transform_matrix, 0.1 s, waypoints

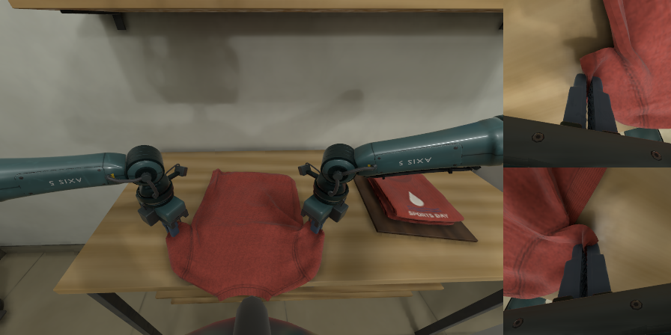R 415 -169 838, 1 -1 -100, 64 -77 1, 3. L 404 204 839, 0 1 -100, -54 -84 -1, 4. Base. Head 0 38. Camera 116 0 1268, 79 0 -61, 0 -100 0
right matrix: 0.767 0.641 0.012 0.415 0.641 -0.767 -0.005 -0.169 0.005 0.012 -1.000 0.838; gripper: 0.003
left matrix: 0.843 -0.538 -0.003 0.404 -0.538 -0.843 0.008 0.204 -0.006 -0.005 -1.000 0.839; gripper: 0.004
base: 0.000 0.000 0.000
head: 0.002 0.662

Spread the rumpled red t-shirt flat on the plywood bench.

right matrix: 0.769 0.639 0.009 0.410 0.639 -0.769 -0.008 -0.179 0.002 0.011 -1.000 0.838; gripper: 0.000
left matrix: 0.853 -0.522 -0.001 0.398 -0.522 -0.853 0.012 0.212 -0.007 -0.010 -1.000 0.841; gripper: 0.006
base: -0.001 0.000 0.000
